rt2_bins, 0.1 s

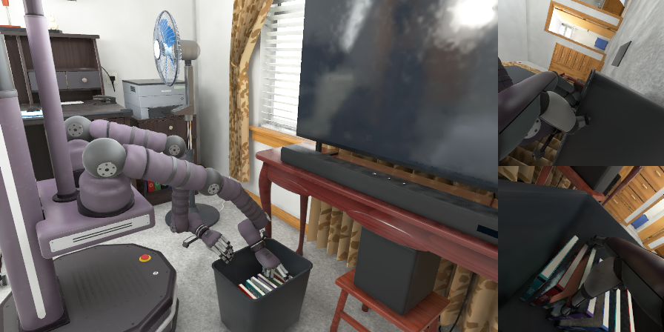R 639 -290 173, 1 -12 -99, 20 -97 12, 114, tips 15 -16 140, 25 145 124, 1 144 135, -8 30 61, -22 31 56. L 492 -161 264, 42 -62 -67, 28 79 -55, 1, tips 15 -31 139, 20 -48 140, 4 -47 141, -12 -49 137, -27 -46 121. Camera -127 -1131 1090, 57 76 -33, 80 -59 2

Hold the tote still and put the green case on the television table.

0 128 128 128 128 128 128 0 128 128 128 128 128 128 128 128 128 128 128 128 128 128 128 128 128 128 128 128 128 255 128 128 128 128 128 128 128 128 128 128 128 128 128 128 128
